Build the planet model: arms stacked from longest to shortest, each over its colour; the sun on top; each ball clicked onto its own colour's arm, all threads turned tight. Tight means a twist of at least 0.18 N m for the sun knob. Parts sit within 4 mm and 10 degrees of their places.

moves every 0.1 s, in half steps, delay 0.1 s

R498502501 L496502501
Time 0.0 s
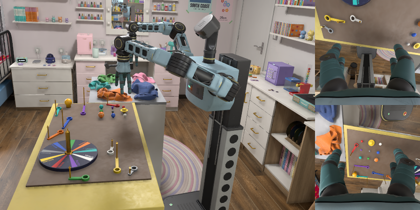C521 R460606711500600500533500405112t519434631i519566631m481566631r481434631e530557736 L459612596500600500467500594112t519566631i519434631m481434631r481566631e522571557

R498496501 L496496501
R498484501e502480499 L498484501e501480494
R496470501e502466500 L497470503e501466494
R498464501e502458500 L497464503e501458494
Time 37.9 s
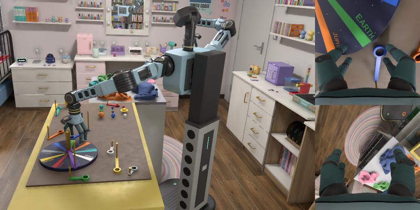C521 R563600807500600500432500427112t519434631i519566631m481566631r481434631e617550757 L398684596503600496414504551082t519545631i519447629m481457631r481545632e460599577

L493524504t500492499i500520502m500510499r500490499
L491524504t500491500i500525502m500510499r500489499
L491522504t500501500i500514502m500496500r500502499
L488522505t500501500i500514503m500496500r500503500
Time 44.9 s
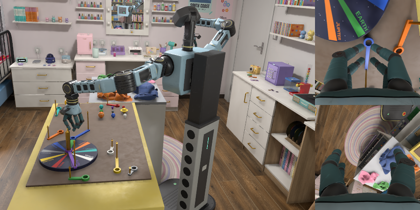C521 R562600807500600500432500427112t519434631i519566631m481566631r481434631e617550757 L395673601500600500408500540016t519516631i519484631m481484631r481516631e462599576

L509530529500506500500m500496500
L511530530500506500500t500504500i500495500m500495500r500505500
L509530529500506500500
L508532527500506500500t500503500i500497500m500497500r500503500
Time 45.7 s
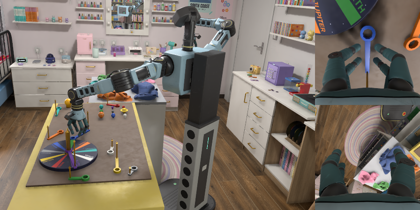C521 R562600807500600500432500427112t519434631i519566631m481566631r481434631e617550757 L398685608500600499411500545029t519523631i519478631m481478631r481522631e458599579

L500520502
hold
hold
Lt500494500i500505500m500505500r500495500
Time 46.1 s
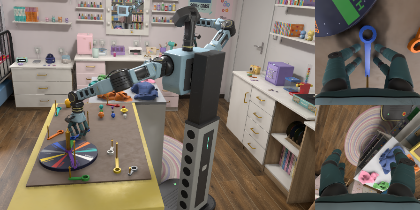C521 R562600807500600500432500427112t519434631i519566631m481566631r481434631e617550757 L398687608500600499411500545029t519523631i519478631m481478631r481522631e457599579

hold
Lt500494500i500505500m500505500r500495500
Lt500494500i500505500m500505500r500495500
Lt500494500i500505500m500505500r500495500
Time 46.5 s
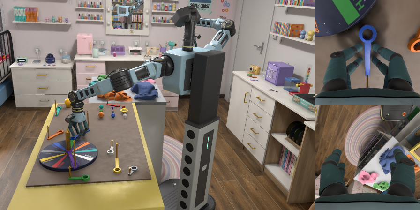C521 R562600807500600500432500427112t519434631i519566631m481566631r481434631e617550757 L398687609500600500411500545017t519516631i519483631m481482631r481517631e457599579

Lt500494500i500505500m500505500r500495500
L498506500t500494500i500505500m500505500r500495500
Lt500499500i500501500m500505500r500495500
Lt500496498i500504498m500504498r500497498
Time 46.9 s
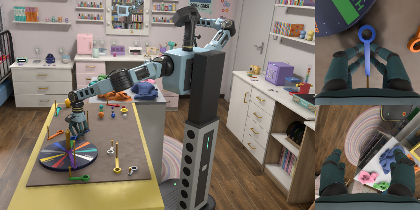C521 R562600807500600500432500427112t519434631i519566631m481566631r481434631e617550757 L398686609499600499411500545011t519512632i519485632m481486632r481513632e457599579

Lt500493497i500510496m500508496r500492496
Lt500490496i500514495m500512495r500488495
Lt500491496r500488495
Li500513495
Lm500511496
Lt500492497
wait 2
L496502509
L496498517
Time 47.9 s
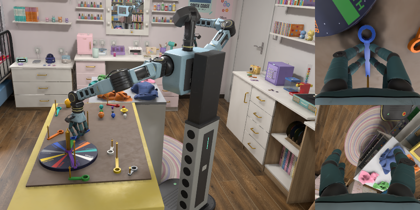C521 R562600807500600500432500427112t519434631i519566631m481566631r481434631e617550757 L398687609500600499411500545009t519511631i519486631m481487631r481512631e457599579

L494498525
L494500530
L495508528t500496499i500507498m500506498r500495499
L494514523t500497499i500505498m500504498r500496499
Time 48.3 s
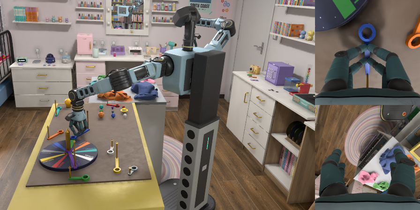C521 R562600807500600500432500427112t519434631i519566631m481566631r481434631e617550757 L397686612500600499411500545000t519506629i519492629m481493629r481507629e455598581

Li500506497m500506497r500495498
Lt500496498i500507497
hold
hold
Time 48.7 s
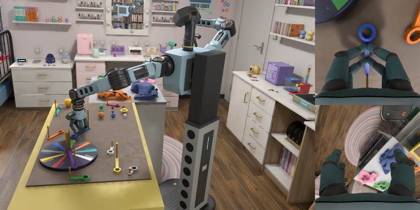C521 R562600807500600500432500427112t519434631i519566631m481566631r481434631e617550757 L397686615499600499411500545000t519506629i519492629m481492629r481506629e454598581

L498492501e520506485
L496472499e528510480
L494450499
L497442495r500495498
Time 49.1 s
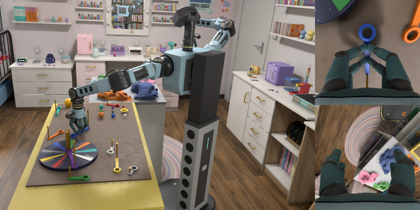C521 R562600807500600500432500427112t519434631i519566631m481566631r481434631e617550757 L396681614500600499411500545000t519506629i519492629m481493629r481506628e456599580

L496454491t500499499i500504498m500503499r500498499
L493472488t500504501i500498500m500497501r500504501
L489488485t500508502i500494502m500493503r500508503
L488494484t500510502i500491502m500490502r500510502
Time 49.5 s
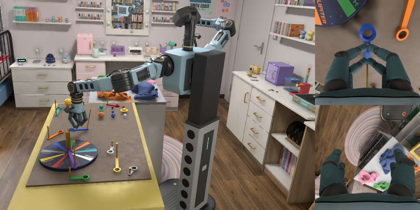C521 R562600807500600500432500427112t519434631i519566631m481566631r481434631e617550757 L396674612500600499411500545003t519510630i519491629m481491630r481509629e459599578

L488498482
L490498483t500506501i500493501m500493501r500507501
L490498483t500504500i500495500m500496500
L490498483t500505500i500494500m500495500r500505500
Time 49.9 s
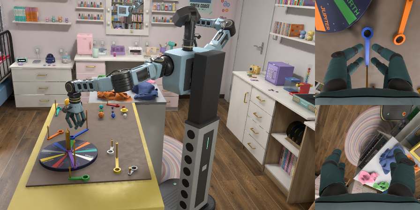C521 R562600807500600500432500427112t519434631i519566631m481566631r481434631e617550757 L394673609500600500411500545020t519519631i519482631m481482631r481518631e459599578

L488500481500498500500i500496500
L488504481i500497500m500497500r500504500
L488508482m500498500r500502500
L490512483
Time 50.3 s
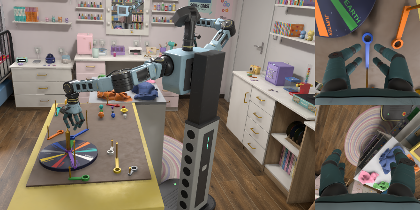C521 R562600807500600500432500427112t519434631i519566631m481566631r481434631e617550757 L392673605500600500410500544028t519522631i519478631m481478631r481522631e459599578

hold
L495508495500500500500
hold
hold
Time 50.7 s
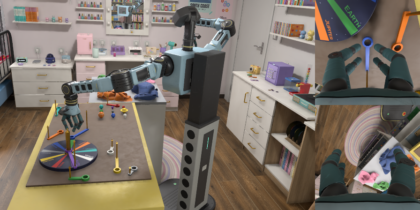C521 R562600807500600500432500427112t519434631i519566631m481566631r481434631e617550757 L392674604500600500410500544028t519522631i519478631m481478631r481522631e458599578

hold
L495518497
L491534494500502500500m500501500
L488552491
L486558490500502500500
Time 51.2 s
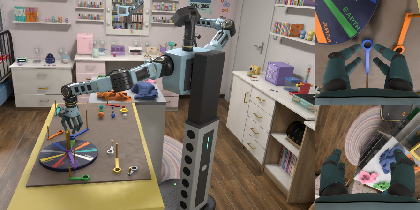C521 R562600807500600500432500427112t519434631i519566631m481566631r481434631e617550757 L391679603500600500411500545028t519522631i519478631m481478631r481522631e457599580

L488554491
L493544494t500499500i500501500r500499500
L499528498t500496499i500506499m500506499r500494499
Lt500495500i500505500m500505500r500495500
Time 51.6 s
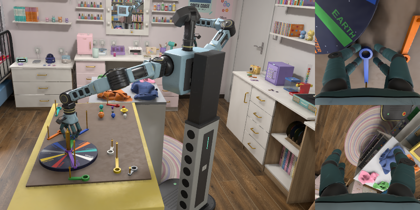C521 R562600807500600500432500427112t519434631i519566631m481566631r481434631e617550757 L389687601500600500411500546026t519521631i519479631m481479631r481521631e453598582

L502506499t500498500i500502500m500502500r500499500
L502506499t500495499i500506498m500506498r500494498
Lt500492497i500511496m500511496r500489496
L500506500
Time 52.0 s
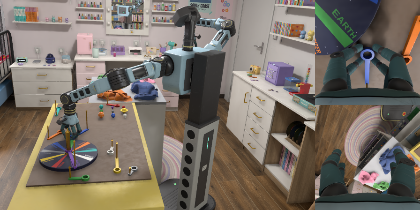C521 R562600807500600500432500427112t519434631i519566631m481566631r481434631e617550757 L390687601500600500411500546014t519516630i519485630m481486630r481515630e454598582

Lt500494498
Li500506498m500507498
hold
hold
hold
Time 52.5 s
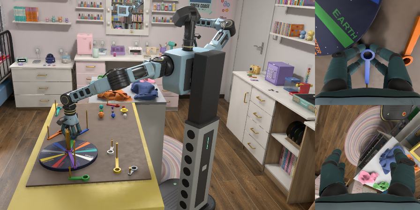C521 R562600807500600500432500427112t519434631i519566631m481566631r481434631e617550757 L390687601500600500411500545008t519512629i519488629m481487629r481514629e454598582

L498482500
L499458498500496500500
L502426486500486500500
L506404469500472500500e558508461
L511396441500450500500e562512460
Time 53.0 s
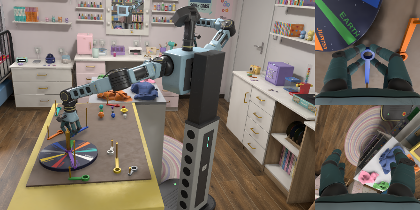C521 R562600807500600500432500427112t519434631i519566631m481566631r481434631e617550757 L390678599500600500409500541007t519512629i519488629m481487630r481514629e459598578

L517400418500428500500e563512463
L519408402499414498500e557504469
L521416396499408498500e550504476
L521422394499408498500e544502480
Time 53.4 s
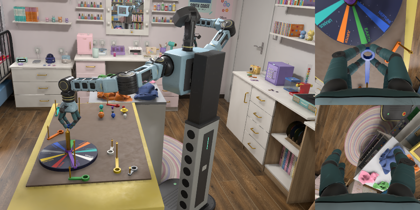C521 R562600807500600500432500427112t519434631i519566631m481566631r481434631e617550757 L393660585499600500400499500007t519512629i519488629m481487630r481514629e468600573

L521428396500408498500e537502485
L522446400500412498500
L518466407498418500500
L515486427498434500500
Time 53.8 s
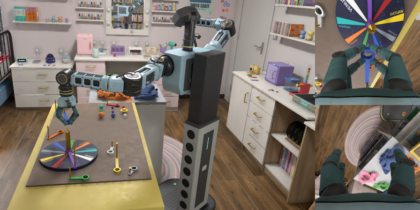C521 R562600807500600500432500427112t519434631i519566631m481566631r481434631e617550757 L397648566500600501415500448007t519512629i519488629m481487630r481514629e472599571

L509498451498454500500
L505504474498474500500
L501504488498488500500
hold
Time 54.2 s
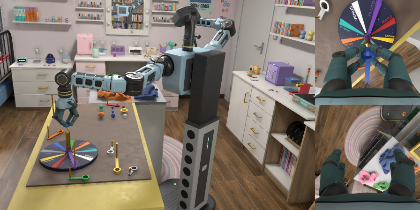C521 R562600807500600500432500427112t519434631i519566631m481566631r481434631e617550757 L399647558500600500432500427007t519512629i519488629m481487630r481514629e472599571

hold
hold
L500502502500500500500
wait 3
L499516504500498500500
L500534506
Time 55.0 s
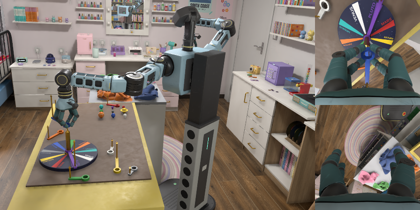C521 R562600807500600500432500427112t519434631i519566631m481566631r481434631e617550757 L399648557500600500432500426007t519512629i519488629m481487630r481514629e473599571

L500554506e511520497
L499566506
L499576504
L500578502
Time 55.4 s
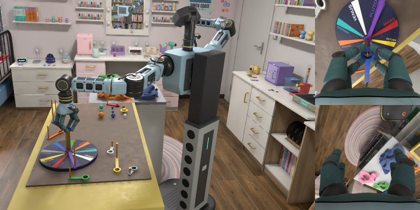C521 R562600807500600500432500427112t519434631i519566631m481566631r481434631e617550757 L399657558500600500433500426007t519512629i519489629m481487630r481514629e473602571

L500574502
L498566501
L500552502
L500538502
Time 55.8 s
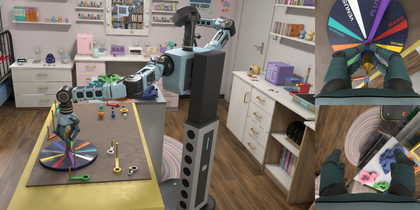C521 R562600807500600500432500427112t519434631i519566631m481566631r481434631e617550757 L399669558500600500433500426007t519512629i519489629m481487630r481514629e472603571

L500522502
hold
hold
hold
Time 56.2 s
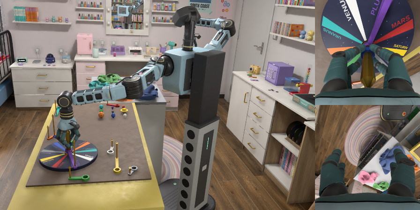C521 R562600807500600500432500427112t519434631i519566631m481566631r481434631e617550757 L399673558500600500433500426007t519512629i519489629m481487630r481514629e472603572

hold
Lt500501501i500501500m500503499r500496499
Lt500506502i500494502m500496501r500503501
Lt499510502i500490502m500491501r500507501
Lt499509501i500489502m500491501r500508501
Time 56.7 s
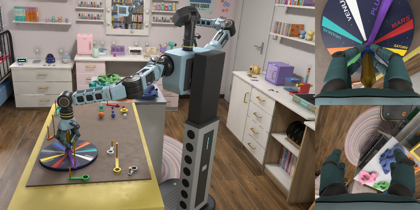C521 R562600807500600500432500427112t519434631i519566631m481566631r481434631e617550757 L399673558500600500433500426012t519515630i519486630m481485630r481516630e472603572

Lm500493501r500507501
L498502501i500497501m500497501r500503501
Li500499500m500499500
hold
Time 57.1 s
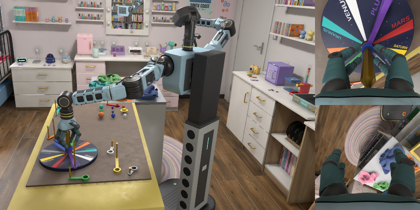C521 R562600807500600500432500427112t519434631i519566631m481566631r481434631e617550757 L399673558500600500433500426028t518522631i519478631m481478631r481523631e472603572

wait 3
L500498502
L500484502e512506495
L500462502
L498428501
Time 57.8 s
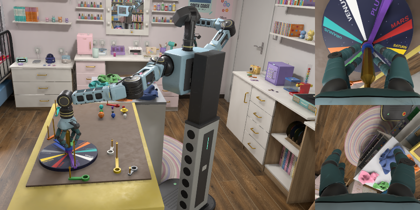C521 R562600807500600500432500427112t519434631i519566631m481566631r481434631e617550757 L399670558500600500433500426028t518522631i519478631m481478631r481523631e472604571

L498402501
L498386501e514480493
L500386502e507486496
L500406502
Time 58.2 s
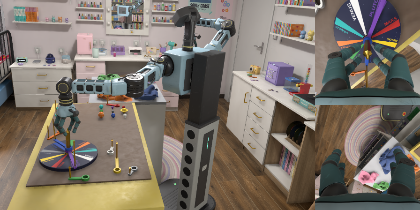C521 R562600807500600500432500427112t519434631i519566631m481566631r481434631e617550757 L399651558499600500433499426028t518522631i519478631m481478631r481523631e473600570

L500432502
L498464501
L497484503
hold
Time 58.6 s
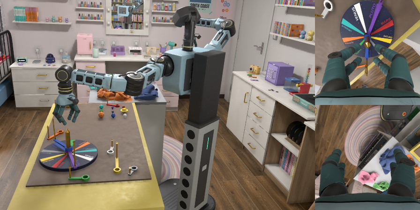C521 R562600807500600500432500427112t519434631i519566631m481566631r481434631e617550757 L399642558500600500433500426028t518522631i519478631m481478631r481523631e472599571

hold
L500502502
B501500499
B504498489
B511493473
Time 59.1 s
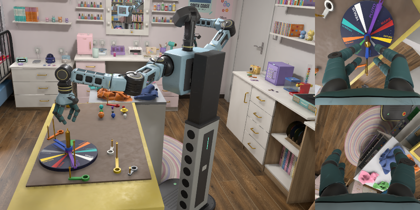C521 R562600807500600500432500427112t519434631i519566631m481566631r481434631e617550757 L399642558500600500433500426028t518522631i519478631m481478631r481523631e471598572

B517489455
B522486443
B524485439
B523486444
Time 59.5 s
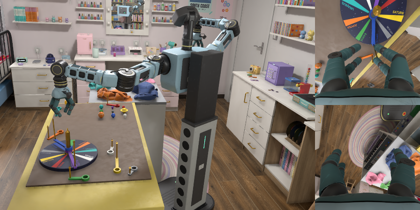C521 R580600813500600500422500437112t519434631i519566631m481566631r481434631e628550756 L383642590500600500423500436028t518522631i519478631m481478631r481523631e455598596

B517489455
B510493472
B505497487
B507498485
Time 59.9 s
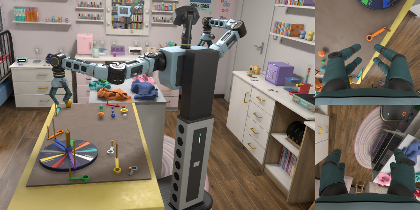C521 R595600816500600500415500447112t519434631i519566631m481566631r481434631e635550754 L374642617500600499416500445028t518522631i519478631m481478631r481523631e448598611

B514496469
B522494451
B526492442
B527491440
